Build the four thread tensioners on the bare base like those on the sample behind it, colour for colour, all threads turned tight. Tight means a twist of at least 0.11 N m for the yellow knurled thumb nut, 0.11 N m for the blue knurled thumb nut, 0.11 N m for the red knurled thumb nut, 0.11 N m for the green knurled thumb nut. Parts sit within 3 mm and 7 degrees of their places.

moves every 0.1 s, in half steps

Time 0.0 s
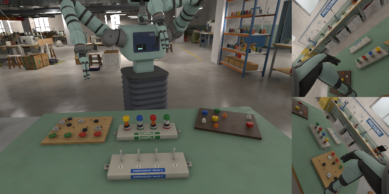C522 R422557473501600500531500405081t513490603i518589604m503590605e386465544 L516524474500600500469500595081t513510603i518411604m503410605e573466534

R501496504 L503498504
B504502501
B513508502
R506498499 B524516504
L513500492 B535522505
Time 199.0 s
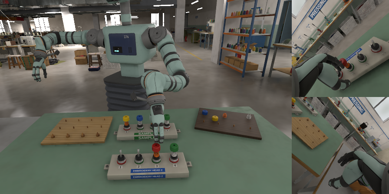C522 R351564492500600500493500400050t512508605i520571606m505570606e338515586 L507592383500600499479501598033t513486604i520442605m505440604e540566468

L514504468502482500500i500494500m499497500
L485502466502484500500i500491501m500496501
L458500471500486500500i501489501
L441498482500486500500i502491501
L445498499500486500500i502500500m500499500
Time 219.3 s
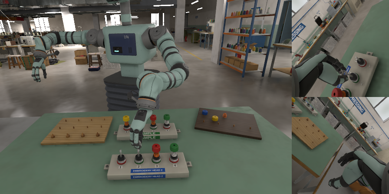C522 R351564491500600500493500400050t512508605i520571606m505570606e338515586 L490591373501600501532499595010t513474604i521451606m505451605e537553457

hold
L502498502
hold
L502498502
L504506501
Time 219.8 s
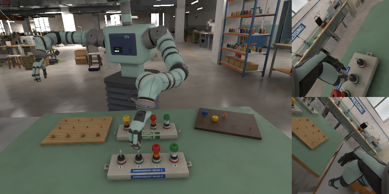C522 R351564491500600500493500400050t512508605i520571606m505570606e338515586 L490591373500600500532500595010t513474604i521451606m505451605e536553457

L504514501
L504524503
L504528503
L502520502
L500512502
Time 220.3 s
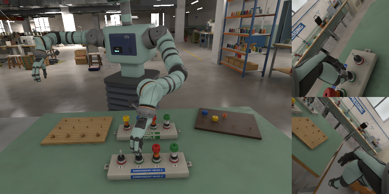C522 R351564491500600500493500400050t512508605i520571606m505570606e338515586 L490598373500600500532500595010t513474604i521451606m505451605e535555458

L500508502
L500508502
L502508502
L502508502
L502504502
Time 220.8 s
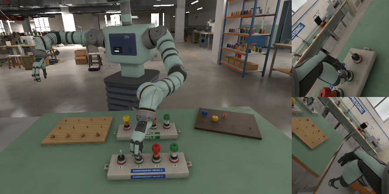C522 R351564491500600500493500400050t512508605i520571606m505570606e338515586 L490600373500600500532500595010t513474604i521451606m505451605e535556459

L502500502
hold
hold
Lt501493498i499504499m500503499
L502496502t500499500i500501500m500501500
L502494502t500501500i500499500m500499500
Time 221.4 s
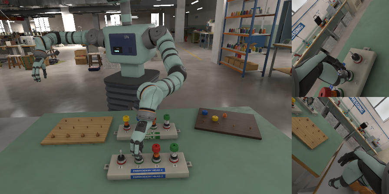C522 R351564491500600500493500400050t512508605i520571606m505570606e338516586 L490600373500600500532500595012t513475605i521450606m505450605e535556459

L500490502t500501500i500498500m500498500
L500476502t500502500i500498500m500497500
L505460505t500502500i500497500m500497500
L514442516t500508500i499490500m500491500
L530432532t500512500i499486499m500486500
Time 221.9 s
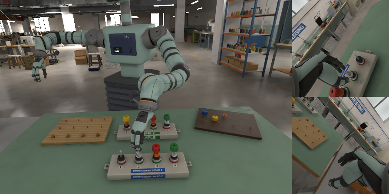C522 R351564491500600500493500400050t512508605i520571606m505570606e338515586 L492591375500600500532500595025t513481605i520443606m505443605e538555459

L549452552t500515500i499484499m500484500
L565480568t500509500
L572494575
L573498577
L573498577e579504564
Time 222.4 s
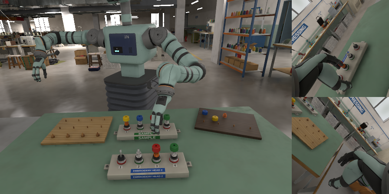C522 R351564491500600500493500400050t512508605i520571606m505570606e338515586 L510586394500600499532501595050t513492605i520429605m505430605e560556471

L571498577
L571498577
L573498577
L573498577
L573498577e558482587
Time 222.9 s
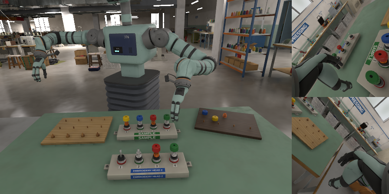C522 R351564491500600500493500400050t512508605i520571606m505570606e338516586 L527586412500600499532500595050t513492605i520429605m505429605e581553492

L573498577e549484592
L573498577e543482595
L573498577e535484598
L571500577
L571504577
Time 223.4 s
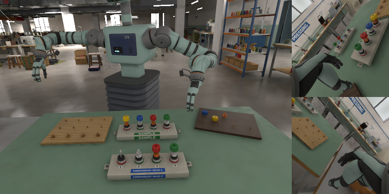C522 R351564491500600500493500400050t512508605i520571606m505570606e338516586 L549587435500600500533500595050t513492605i520429605m505429605e591549518

L572510575
L570520573
L568532572e485506597
L563544568
L556552561
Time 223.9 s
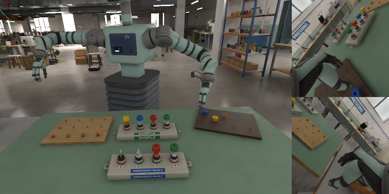C522 R351564491500600500493500400050t512508605i520571606m505570606e338516586 L567596454500600500533500595050t513492605i520429605m505429605e589549545

L544546547
L530532530
L514516516
L505504505
hold
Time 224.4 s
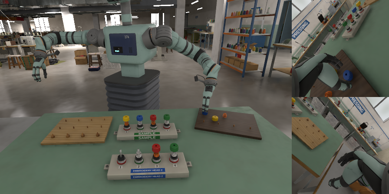C522 R351564491500600500493500400050t512508605i520571606m505570606e338516586 L572602460500600500533500595050t513492605i520429605m505429605e586550554

hold
L500510500t500497500i500503500m500503500
L500522500t500495500i500505500m500505500
L500524500i500505500m500505500
L500520500t500496500i500505500m500505500
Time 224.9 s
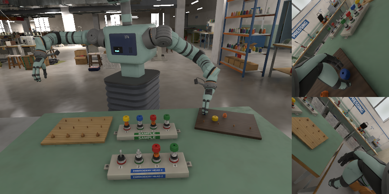C522 R351564491500600500493500400050t512508605i520571606m505570606e338516586 L572607460500600500532500595041t513488605i520434605m505434606e585552553

L500512500t500496500i500505500m500505500
L500504500t500496500i500505500m500505500e492512501
L500500500t500495500i500505500m500506500e494508501
Lt500495500i500504500m500506500
Lt500495500i500504500m500506500
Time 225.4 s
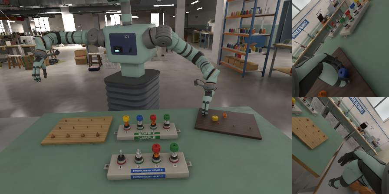C522 R351564491500600500493500400050t512508605i520571606m505570606e338516586 L572608460500600500533500595027t513481605i520441605m505443606e583554553

Lt499495500i500504500m500506500
Li500504500m500506499
Lt500500499i500504500m500500499
hold
Lt500492499i500501500m500504499
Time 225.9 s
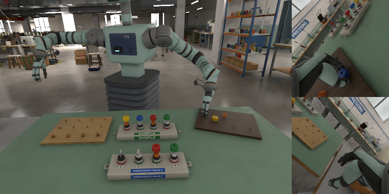C522 R351564491500600500493500400050t512508605i520571606m505570606e338516586 L572608460500600500533500595024t513481605i520445605m505445605e583554553

Lt501486497i500502499m500507498
Lt501487498
L500496500t501489498i499504499
L500490500
L500482500
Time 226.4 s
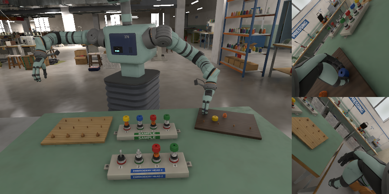C522 R351564491500600500493500400050t512508605i520571606m505570606e338516586 L572607460500600500532500595021t513479605i520445605m506445605e584554553

L500474500
L491456491
L474432471
L456424453500500502500
L444430441
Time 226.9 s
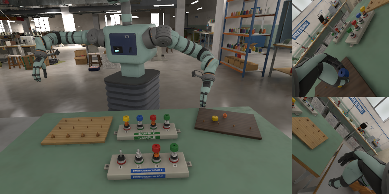C522 R351564491500600500493500400050t512508605i520571606m505570606e338516586 L565592453500600500532500595021t513479605i520445605m506446605e590547547

L437448432t500488497e521494413
L430470425i499505499m499507498
L427484421
L425492421t501487497i499506498m500508497
L425496421e482514391
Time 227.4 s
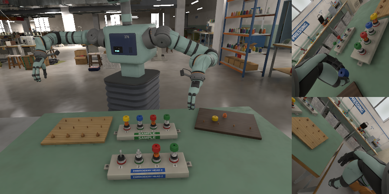C522 R351564491500600500493500400050t512508605i520571606m505570606e338516586 L545586432500600501532499595021t513479605i520445605m505446606e592547519

L425496421t501486496e472518393
L423496421e462516394
L423498421e453520401
L425498423e443522407
L423498423e434524412
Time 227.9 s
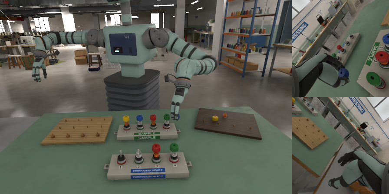C522 R351564491500600500493500400050t512508605i520571606m505570606e338516586 L525586409500600501532499595021t513479605i520445605m506446606e581551490

L423496423e424524417
L423498423
L423500421
L421500422
L421500424
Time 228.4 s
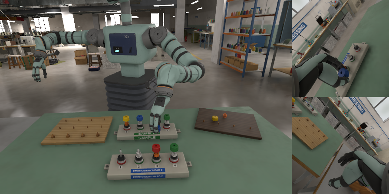C522 R351564491500600500493500400050t512508605i520571606m505570606e338516586 L504586387500600501532499595021t513479605i520445605m506446606e558555468

L423506423
L433510434
L445512451
L466510470
L487506490
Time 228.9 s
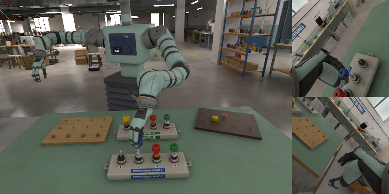C522 R351564491500600500493500400050t512508605i520571606m505570606e338515586 L490589373500600501532499595021t513479605i520445605m506446606e537552457

Lt500489497i500504499
Lt500490498m499507497
hold
Li499503499
Lm500506498
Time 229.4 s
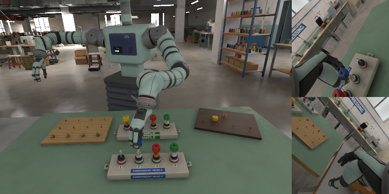C522 R351564491500600500493500400050t512508605i520571606m505570606e338515586 L490589373500600500532500595021t513479605i520445605m505446605e537552457

L502500502
hold
hold
hold
L501504504
L501510504
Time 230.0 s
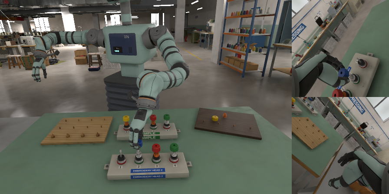C522 R351564491500600500493500400050t512508605i520571606m505570606e338515586 L490590373500600500532500595021t513479605i520445605m505446605e537553457

L502506502
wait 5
L500496502
hold
hold
hold
L502498502
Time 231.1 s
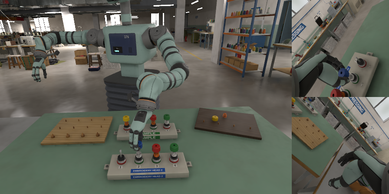C522 R351564491500600500493500400050t512508605i520571606m505570606e338515586 L490591373500600500532500595021t513479605i520445605m505446605e537553457

L502502502
L500504502
L500506502
L502506502
L502504502
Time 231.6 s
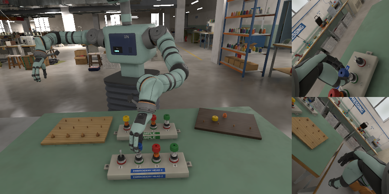C522 R351564491500600500493500400050t512508605i520571606m505570606e338515586 L490593373500600500532500595021t513479605i520445605m505446605e536554458

L502504502
hold
Lt499490498i500504499m500507497
Lm500508496
hold
L499498506t499492498i499503499m500506498
L485494524500494500500t500497500i500501500m500502500
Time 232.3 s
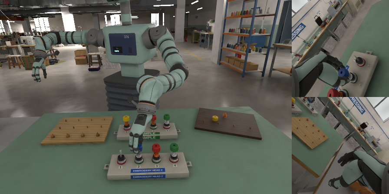C522 R351564491500600500493500400050t512508605i520571606m505570606e338515586 L490594373500600500532500595021t513479605i520445605m506446605e536554458

L473492542500488500500t501501500i500499500m499500500
L482492549500486500500t501504500i500499500m500503499
L506492546500484500500i500497500m499506498
L532494532500484500500t500504500i500497500m499506498
L550496516500484500500t500506500i500494500m499500498
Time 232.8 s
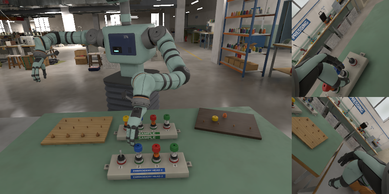C522 R350564491500600500493500400050t512508605i520571606m505570606e338515587 L487592383499600499520501598027t513481605i520442605m507441606e541559462

L554502495502482500500t500506500i500494500m499494499
L541502476502482500500t500504500i500495500m499491499
L516502470502484500500i500494501
L490502469500484500500i500491501m499499500
L463500481500484500500i501489502m500501501
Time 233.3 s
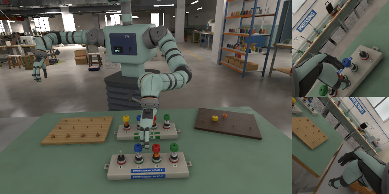C522 R352564491500600500493500400050t512508605i520571606m505570606e338516586 L496593378499600500505500600037t512486605i519441605m505434604e540558461

L445498493500486500500i502490501
L441496508500486500500i502497500
L455496522500486498500i501502500
L478496533500486500500i500504500m500507499
L507496535500486500500t500499500i500505500m500510499
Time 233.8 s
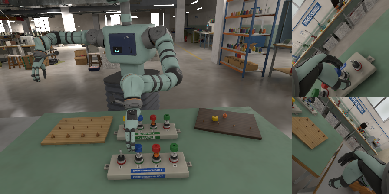C522 R351564490500600500493500400050t512508605i520571606m505570606e338515586 L483593379500600500491500600044t513487605i520432606m507428606e530559460

L534498528500484500500m499511498
L553498517500482500500m497511498
L558502498500482498500
L544504482502484500500m498499500
L516504470502482500500i500493501m499496501
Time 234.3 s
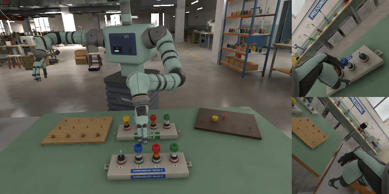C522 R351564492500600500493500400050t512508605i520571606m505570606e338516586 L493593382500600500477500597032t513486605i520442605m505440604e534561462

L485502466500484500500i500491501m500495501
L460500471500484500500i501492500
L443496483500486500500i502494500
L448494501500486500500
L460494517500486500500i501502500
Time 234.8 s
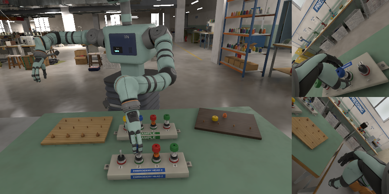C522 R351564490500600500493500400050t512508605i520571606m505570606e338516586 L485593375500600500463500593043t513486605i520431605m505428606e521557458

L484496530500486500500i500504500m500509499
L509496539498484500500m499511499
L535498536500484500500m498512498
L554500525502482500500m495509498
L551502503502482500500e514502500
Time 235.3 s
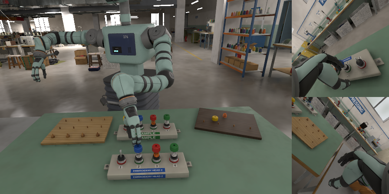C522 R350564491500600500493500400050t512508605i520571606m505570606e338515587 L486593383500600500451500587034t512486605i520440605m506440604e522563462

L536504483500484500500m499498501e502486488
L510504466500490500500i500492501m500496501
L485502460502496500500i501491501m500496501
L461500467i502492501
L451496478i503499500
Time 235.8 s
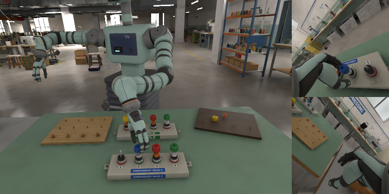C522 R352564490500600500493500400050t512508605i520571606m505570606e338516586 L488594376500600501444500583041t513486605i519430606m505434605e517556457

L465494493i502502500m501501500
L486494502i500503500m501507499
Li500504500m501508499
Li499503500m500508499
Lm499509498
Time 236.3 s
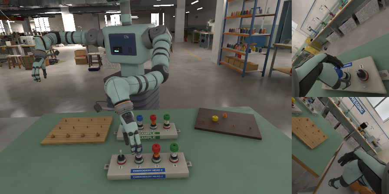C522 R351564491500600500493500400050t512508605i520571606m505570606e338515587 L484594374500600500444500583041t513486605i520435606m507431606e513554456

L499496506m499510498
L490496513
L483496522m498511498
L494496533m498512497
L505494540500498500500
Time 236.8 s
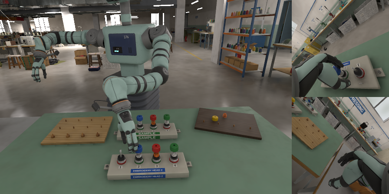C522 R351564490500600500493500400050t512508605i520571606m505570606e338515587 L481594377500600500445500583041t512486605i520435606m509430606e513557458

L502484530500492500500m496515496
L496472513500486500500m494514496
L507472493500490500500m498503500
L527482478m500494502
L544500468m501492503
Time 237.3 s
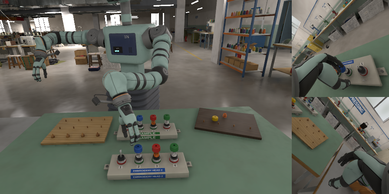C522 R351564491500600500493500400050t512508605i520571606m505570606e338515586 L482589379500600500440500580034t513486605i520435606m504443603e513556457

L550516465
L536524479
L516526498m500496501
L504514503
hold
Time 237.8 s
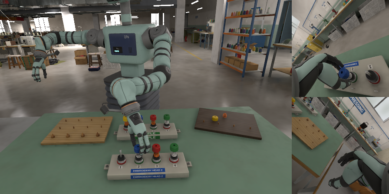C522 R351564491500600500493500400050t512508605i520571606m505570606e338515586 L490595373500600500440500580038t513485605i520435606m505435605e515555456

hold
hold
Lt500497500i500503500m500503500
L502496502t500494500i500506500m500505500
Li500506500m500505500
Lt500495500i500506500m500505500
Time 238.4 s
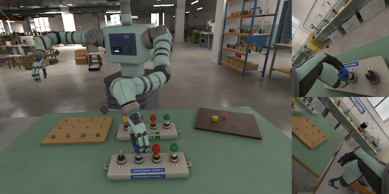C522 R351564491500600500493500400050t512508605i520571606m505570606e338515586 L490594373500600500440500580029t513481605i520440606m505439605e515555456

L500498502500502500500t500496500i500506500m500505500
Lt500496500i500506500m500505500
L502498502500506500500t500501500i500501500m500505500
L502498502500514500500t501494499i500506499m500503499
L502498502500540502500t502480494i499512496m500508496e545508502
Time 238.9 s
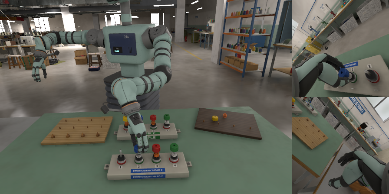C522 R351564491500600500493500400050t512508605i520571606m505570606e338515586 L490594373500600500445500583023t513479605i520444606m505444606e517555456

L503498504500566502500t503470488i498517494m500512494
L503498504500578500500t502474490i498513495m500510495
L500496502500582500500t500473489i497515494m500512495
L500496502500582502500t499471487i496517493m500513494
L500496502500580502500t499470486i497519493m500514494
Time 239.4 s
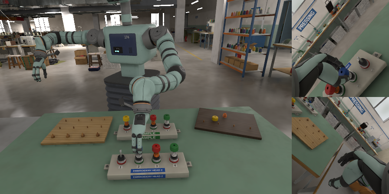C522 R351564491500600500493500400050t512508605i520571606m505570606e338515586 L490595373500600500512500599019t516476604i520444606m505445605e534556458

L498496502500580500500
L498496502500582500500t497470486
L498496502500582500500
L499496504498576500500
L497496506498548500500
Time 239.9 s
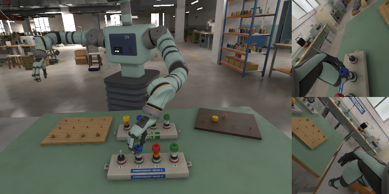C522 R351564491500600500493500400050t512508605i520571606m505570606e338515586 L490595373500600500571500570019t519476604i522444606m505446605e534550455

L497494506500518500500
Lt493470486
hold
Lt498478492i496514496m500509496
Lt497492498i499505499m500503499
